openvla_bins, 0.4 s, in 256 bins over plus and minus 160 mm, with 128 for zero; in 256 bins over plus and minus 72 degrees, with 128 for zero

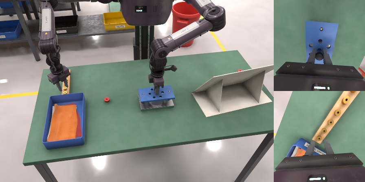R -429 -23 1339, 2 70 72, 67 -54 51, 32. L 108 -2 1272, 2 70 72, 14 71 -69, 24. Base. Camera 1872, -1 -70 -72

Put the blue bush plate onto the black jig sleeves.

128 128 128 128 128 128 75 129 132 132 128 128 128 0 128 128 128
